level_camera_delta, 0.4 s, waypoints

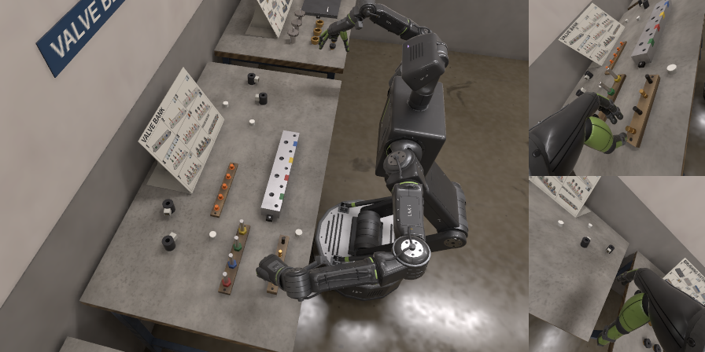R 304 992 1474, 1 100 0, -97 1 24, 96, tips 15 -12 123, 23 106 124, 6 106 125, -10 40 66, -21 39 60. L 24 1121 466, -4 100 3, 59 4 -81, 24, tips 15 -27 125, 24 -66 125, 6 -66 125, -10 -40 66, -22 -39 59. Base. Camera 1212, 0 80 61, 100 1 0

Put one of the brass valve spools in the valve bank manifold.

R500500500t500500500i499500500m499500500r500500500l500500500 L502509501500500500489t500494500i500505500m500505500r500500500l500500500 B500500500
